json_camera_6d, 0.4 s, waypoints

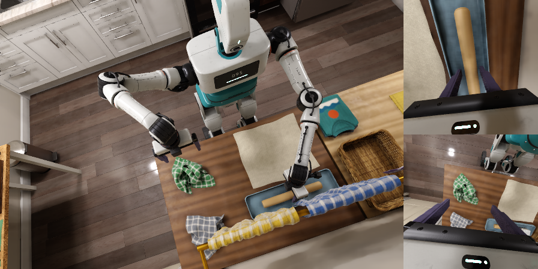R -79 76 870, 14 34 93, 93 -36 -1, 128. L 442 294 1062, 21 55 80, 26 76 -59, 55. Base. Camera 1976, -14 -34 -93
{"right": {"position": [-0.079, 0.076, 0.870], "rotation": [-0.328, -0.870, 0.367, 0.934, -0.357, -0.010], "gripper": 0.128}, "left": {"position": [0.442, 0.294, 1.062], "rotation": [0.943, -0.333, -0.022, 0.255, 0.763, -0.593], "gripper": 0.055}, "base": [0.000, 0.000, 0.000]}

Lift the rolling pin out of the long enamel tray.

{"right": {"position": [-0.079, 0.077, 0.870], "rotation": [-0.328, -0.870, 0.367, 0.934, -0.357, -0.010], "gripper": 0.128}, "left": {"position": [0.442, 0.295, 1.062], "rotation": [0.943, -0.333, -0.022, 0.256, 0.763, -0.594], "gripper": 0.050}, "base": [0.000, 0.000, 0.000]}
